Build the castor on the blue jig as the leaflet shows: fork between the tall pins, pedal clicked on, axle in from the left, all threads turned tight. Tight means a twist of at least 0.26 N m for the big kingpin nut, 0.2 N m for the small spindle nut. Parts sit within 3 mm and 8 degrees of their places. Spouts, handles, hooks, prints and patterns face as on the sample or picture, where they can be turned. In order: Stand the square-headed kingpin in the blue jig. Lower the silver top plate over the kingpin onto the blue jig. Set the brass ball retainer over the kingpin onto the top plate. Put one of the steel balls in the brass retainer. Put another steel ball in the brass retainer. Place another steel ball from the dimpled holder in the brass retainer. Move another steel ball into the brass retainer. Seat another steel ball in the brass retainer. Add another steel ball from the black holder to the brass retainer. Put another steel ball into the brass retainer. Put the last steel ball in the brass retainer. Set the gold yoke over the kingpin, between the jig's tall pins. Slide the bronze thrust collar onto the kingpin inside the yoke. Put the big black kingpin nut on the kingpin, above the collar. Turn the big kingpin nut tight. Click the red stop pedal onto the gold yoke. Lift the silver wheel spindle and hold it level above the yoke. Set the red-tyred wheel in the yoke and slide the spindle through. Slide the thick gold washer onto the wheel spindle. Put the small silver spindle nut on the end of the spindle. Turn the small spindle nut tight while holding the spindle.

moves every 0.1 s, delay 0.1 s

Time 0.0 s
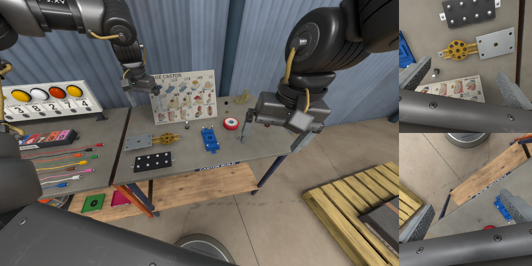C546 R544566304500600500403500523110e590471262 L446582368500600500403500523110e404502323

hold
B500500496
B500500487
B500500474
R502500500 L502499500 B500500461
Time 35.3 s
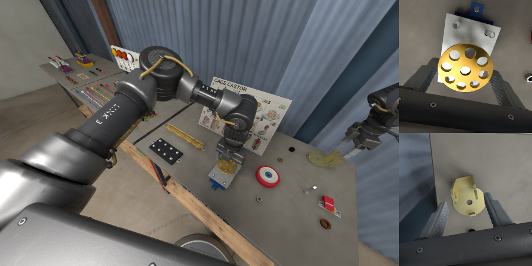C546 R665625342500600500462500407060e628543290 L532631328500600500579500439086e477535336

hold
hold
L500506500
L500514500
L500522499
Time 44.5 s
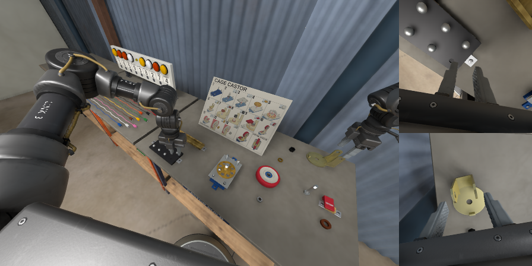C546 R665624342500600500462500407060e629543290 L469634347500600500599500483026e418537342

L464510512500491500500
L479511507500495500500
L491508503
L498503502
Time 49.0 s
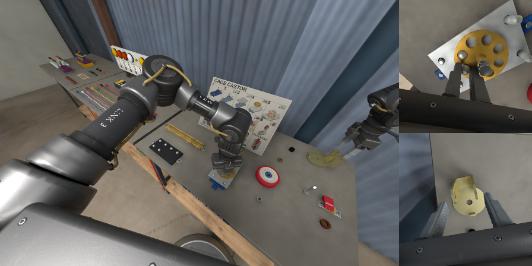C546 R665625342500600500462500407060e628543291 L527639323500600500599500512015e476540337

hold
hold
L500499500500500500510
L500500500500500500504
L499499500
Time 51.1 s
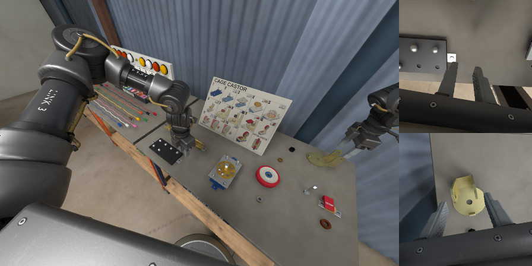C546 R665624342500600500462500407060e629543290 L481628343500600500564500423027e429526341

L451509522500531500500e453516494
L451510522501531500500e453520492
L452512522501530501500e459516491
L456513520500527501500e468516492
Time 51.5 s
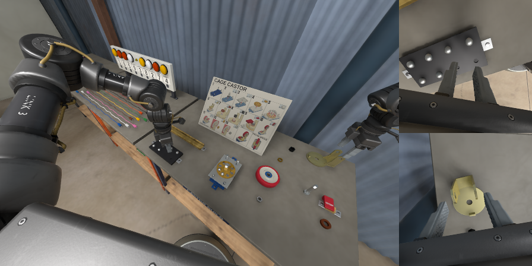C546 R665624342500600500462500407060e628543290 L461632353501600500525500403027e410531338

L469514514500520501500e476517494
L483514508500512500500e486516497
L494509503
L498503501500502500500
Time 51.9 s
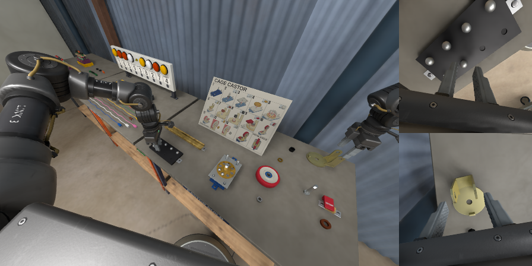C546 R665624342500600500462500407060e629543290 L447638359500600500497500400027e400538336

L500500500
hold
hold
hold
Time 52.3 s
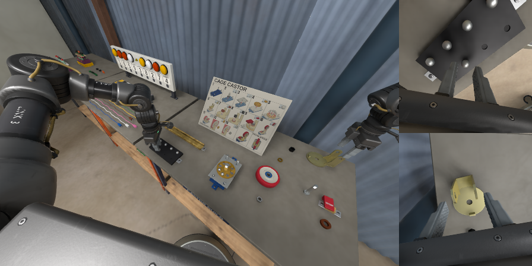C546 R665624342500600500462500407060e628543290 L447639359500600500495500400027e400539336

hold
L501500500
hold
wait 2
L500505500
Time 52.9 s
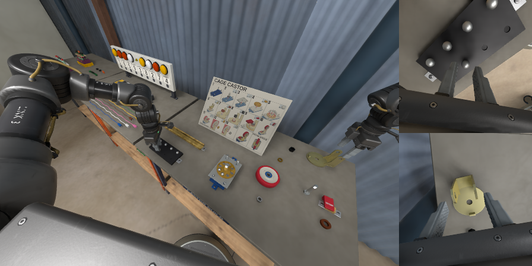C546 R665624342500600500462500407060e628543290 L447639359500600500495500400027e400539336

L500510500
L500513500
L500513500
L499508499
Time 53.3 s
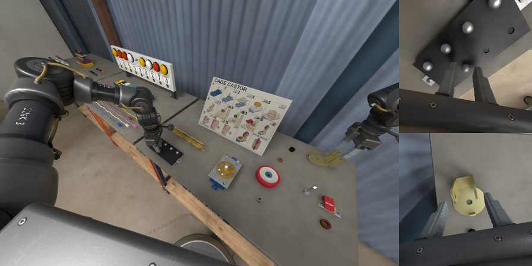C546 R665624342500600500462500407060e628543290 L447643359500600500495500400027e400541337

hold
hold
L500500500
hold
L500500500501500500485
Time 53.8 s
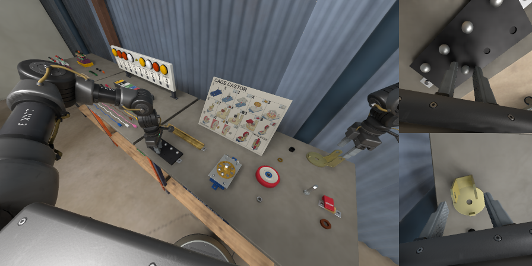C546 R665624342500600500462500407060e628543290 L447644359500600500495500400027e400542337

hold
hold
hold
hold
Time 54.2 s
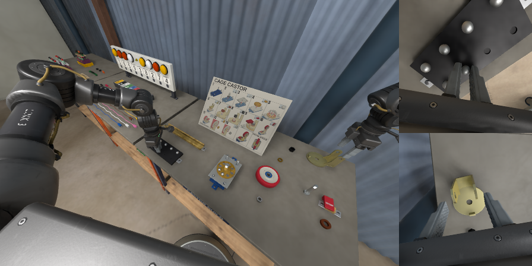C546 R665624342500600500462500407060e628543290 L447644359500600501495501400015e400542337

hold
L501496499
L503488498
L514480494500502500500
L530476487499506500500
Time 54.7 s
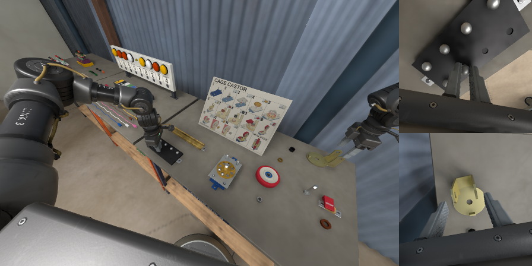C546 R665624342500600500462500407060e629543290 L448641359500600501495501400015e400541336

L543477481499509500500
L550479478500510500500
L551481477500511500500e543483509
L551482477500511500500
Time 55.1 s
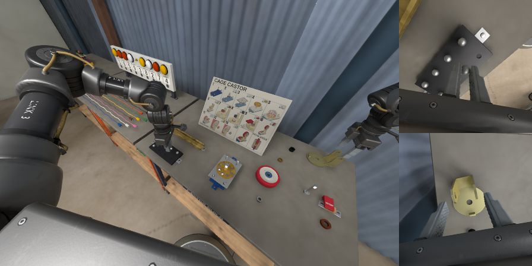C546 R665625342500600500462500407060e628543290 L466632351500600501482501402015e410535339

L552481477500511500500
L552482476499510500500
L551482477500510500500
L552482478500511500500
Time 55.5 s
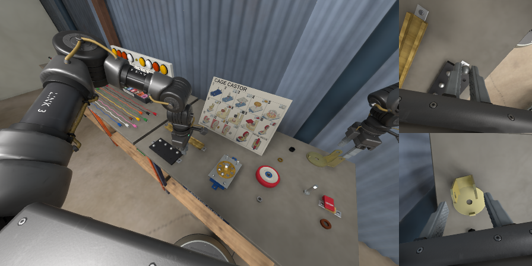C546 R665624342500600500462500407060e628543290 L487624341500600500468500405015e430529342

L552482477500511500500
L551482477500510500500
L551482477500510500500e548485489
L552481477500511499500e549485485
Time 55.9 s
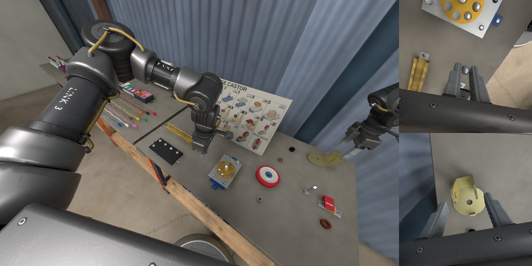C546 R665624342500600500462500407060e628543290 L508617332500600501454500411015e450524340

L551485477500511499500e548489483
L550491478500510500500
L540507482500508500500
L524527490500505500500
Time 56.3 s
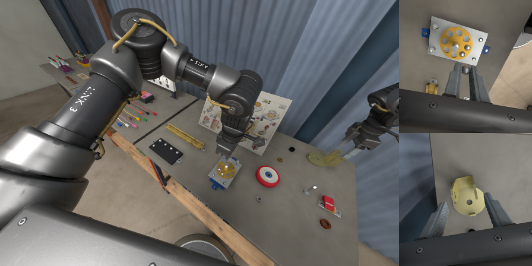C546 R665624342500600500462500407060e628543290 L529612323500600501441500419015e471519333

L509542496
L501548500
L499544500500500499500
L499537500
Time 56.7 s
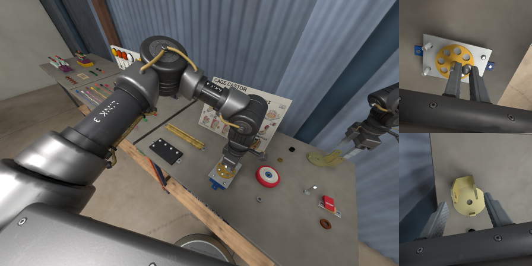C546 R665624342500600500462500407060e628543290 L533629321499600500439500421015e480530333

L500527500
L500518500
L500510500
L500504500
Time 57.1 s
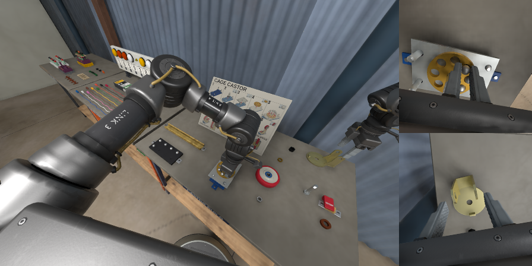C546 R665624342500600500462500407060e628543290 L533639321500600501439500421015e482539334

hold
hold
L499500500500500500510
L499500500500500500504
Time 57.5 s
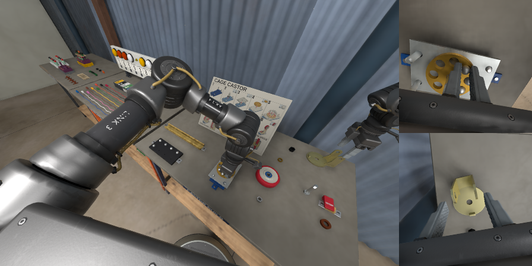C546 R665624342500600500462500407060e628543290 L533640321500600501439500421015e482540334

L500499500
L500492500
L500482500
L499467500
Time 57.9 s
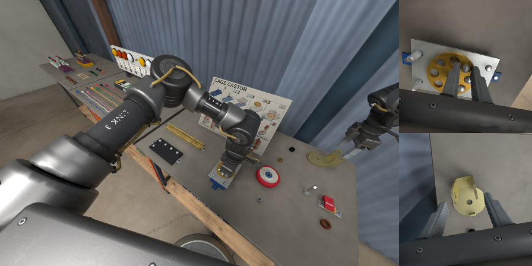C546 R665624342500600500462500407060e628543290 L533638321500600501439500421019e482539334

L495457501500499500508
L480462509500497500500
L463476517500494500500
L452493523499491500500e454490514
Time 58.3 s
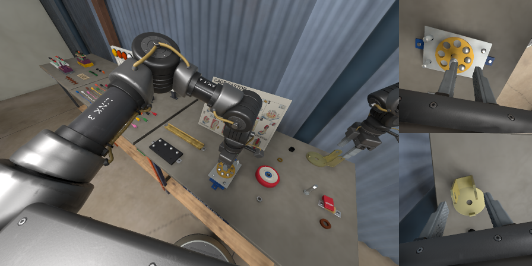C546 R665625342500600500462500407060e628543291 L528623324500600501441501419027e476529335

L449503524499490500500e451497514
L449507524500491500500
L450508523500491500500
L449507524500490500500
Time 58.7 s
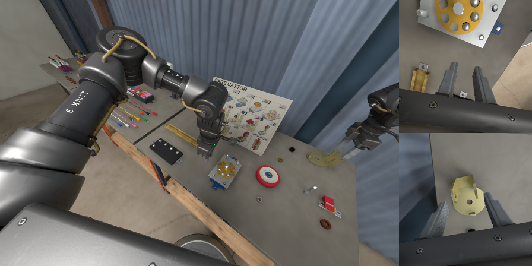C546 R665624342500600500462500407060e628543290 L508624333500600501452501412027e456527340

L449508524500490501500
L449508524500491500500
L449508524500491500500
L449508524500491500500
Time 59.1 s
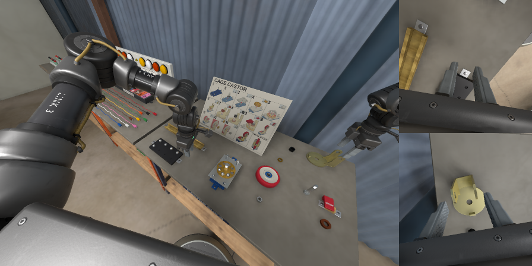C546 R665624342500600500462500407060e628543290 L487627343501600500465501407027e435529342

L449508524500490501500e456504494
L449508524500490501500e458503492
L450507524500491500500e459504490
L449507524500491500500
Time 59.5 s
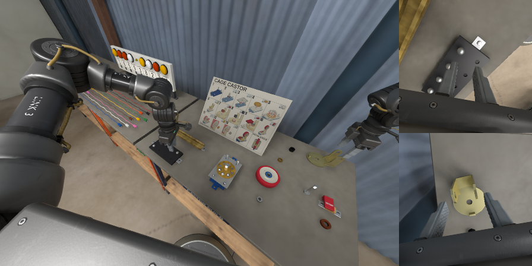C546 R665625342500600500462500407060e628543290 L466631353500600500478500403027e416532340

L449508524500491500500
L451510523501491500500
L456512521501491501500
L469514514500494501500
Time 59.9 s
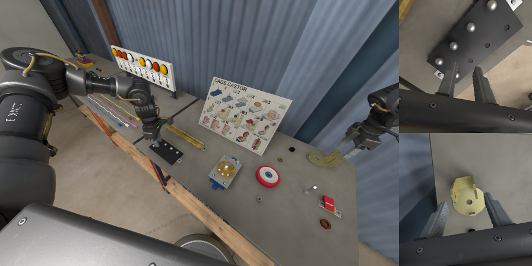C546 R665624342500600500462500407060e629543290 L445634363501600500490500400027e400535335

L482514508500497500500e488517497
L493509503
hold
hold
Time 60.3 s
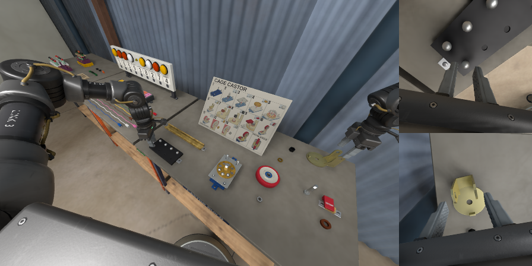C546 R665625342500600500462500407060e628543290 L438639366500600500495500400027e395541334

L501499500
hold
L500503500
L500508499500499500500
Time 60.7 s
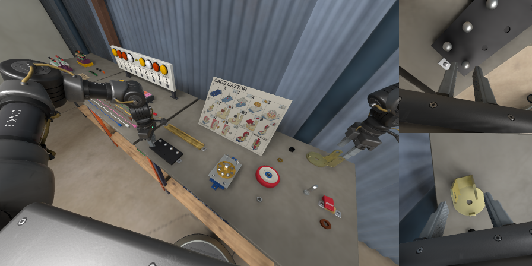C546 R665625342500600500462500407060e628543290 L438639366500600500495500400027e395541334

L499511499
L500512500
L500510500
hold
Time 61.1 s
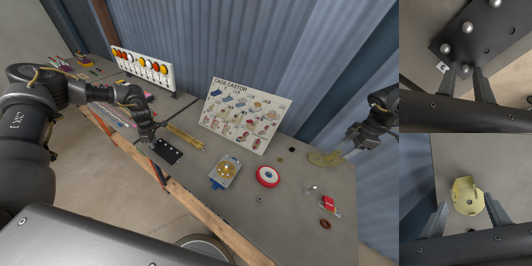C546 R665624342500600500462500407060e628543290 L438643366500600500496500400027e395543334

L500501500
hold
hold
L500500500500500500485
hold
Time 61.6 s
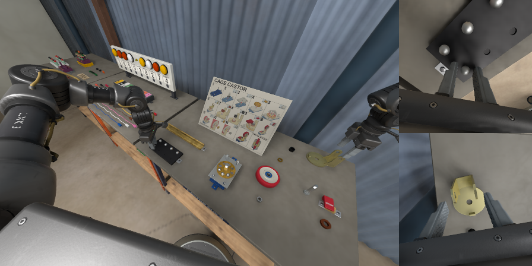C546 R665624342500600500462500407060e628543290 L438644366500600500496500400027e395544335

hold
hold
L501496500
L502489499
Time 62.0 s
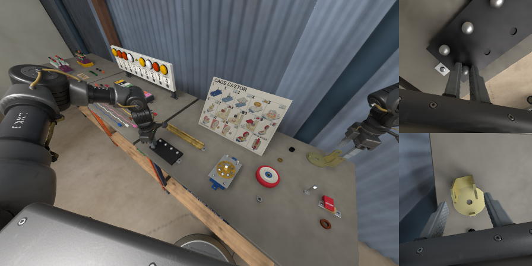C546 R665624342500600500462500407060e628543290 L438644366500600500496500400015e396544335

L512482494
L528480487500499501500
L542481482500498501500
L549485480499497500500
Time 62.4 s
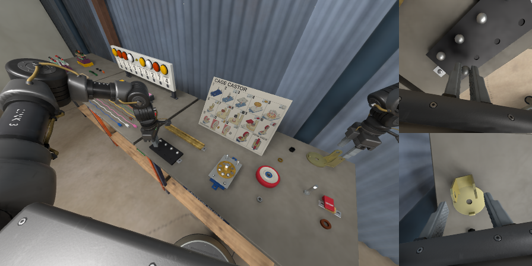C546 R665624342500600500462500407060e629543290 L446637363500600501496501400015e398541335

L551488479499497500500
L551489478e539491512
L551488478500498500500e542490511
L551488478500497500500e543491509
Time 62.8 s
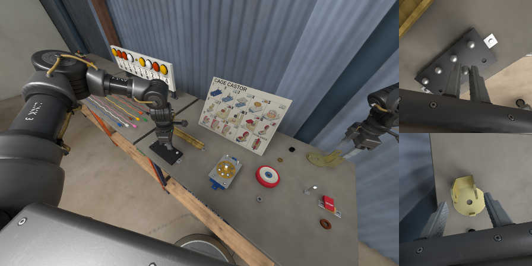C546 R665625342500600500462500407060e628543290 L467632354500600500500500400015e411538340

L551488478e544493507
L550489479500498500500e544494505
L551488479500497499500e548492502
L550488479e547493500
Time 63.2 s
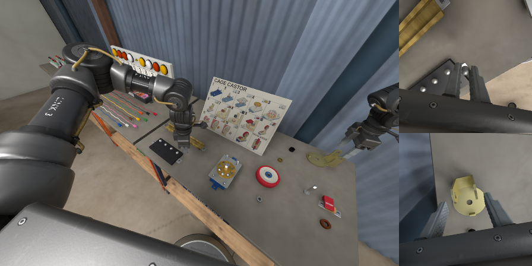C546 R665625342500600500462500407060e628543290 L487627345499600500504500400015e430534343

L551488478500498499500e549487496
L551488478500498500500e552484492
L551488479500497500500e552486489
L551488479500497500500e549491488
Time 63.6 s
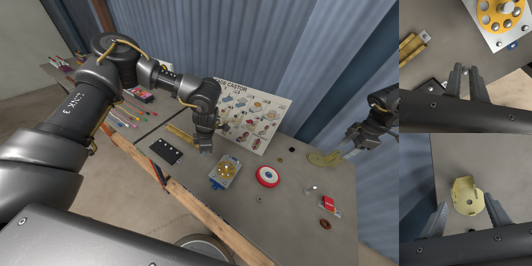C546 R665625342500600500462500407060e628543290 L508623337500600500507500400015e451529342

L551489479e548495486
L550490479500498499500e548496483
L546498480500498499500e544503484
L539512483500498500500e538512487
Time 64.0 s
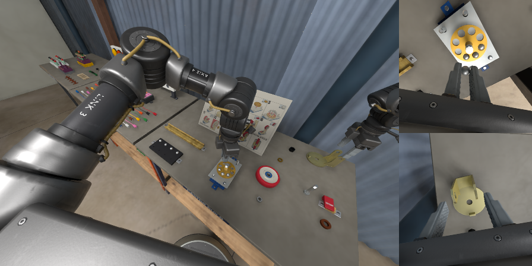C546 R665625342500600500462500407060e628543290 L529618328500600500511500401015e471526336

L526527489
L511538496
L502539500
L499534500
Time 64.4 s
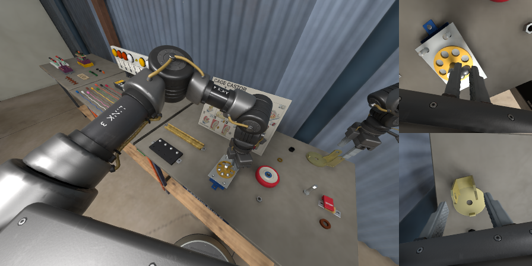C546 R665625342500600500462500407060e628543290 L538630324499600500512500401015e483534332

L499524500
L500516499
L500510500e499512502
hold
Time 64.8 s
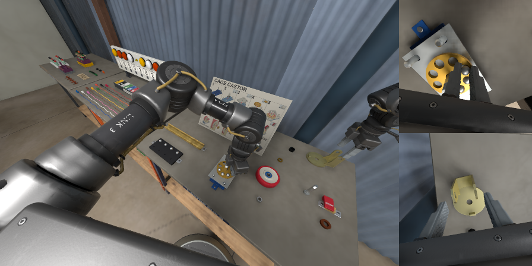C546 R665625342500600500462500407060e628543290 L538640324500600500512500401015e485542333

L499501501500499500500
hold
hold
L500500499500500500504
